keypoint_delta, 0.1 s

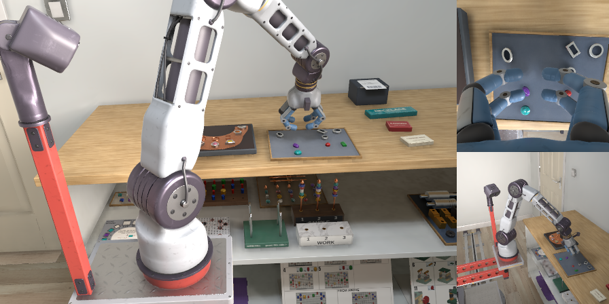R 196 457 1070, -1 94 34, 100 0 3, 25, tips 18 -21 131, 18 20 131, -18 20 130, -18 -21 131. Base. Camera 518, -2 45 89, 100 5 0

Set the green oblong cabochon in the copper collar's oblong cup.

R554504491506500500496499500t500500500i500500500m500500500r500500500 B500500500
